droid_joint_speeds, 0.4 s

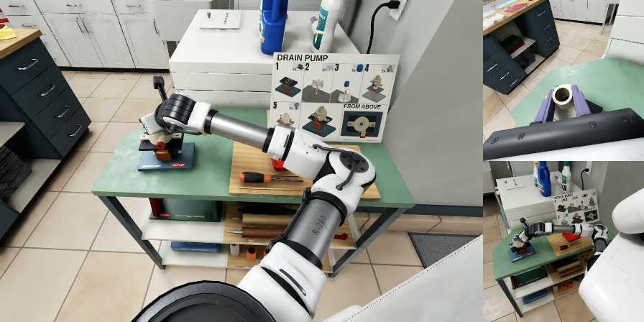R joints 67 84 -84 116 -123 50 38, 846 -10 162, 77 29 -57, 35 -94 -1, 31. Torso joints 598. Base. Head -24 48. Camera 242 -32 588, 61 -27 -74, -40 -92 0

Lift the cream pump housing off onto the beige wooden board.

[-0.02, 0.12, 0.14, -0.01, 0.18, 0.08, -0.03, 1.00, 0.000, 0.000, 0.000, 0.000, 0.00, 0.00]
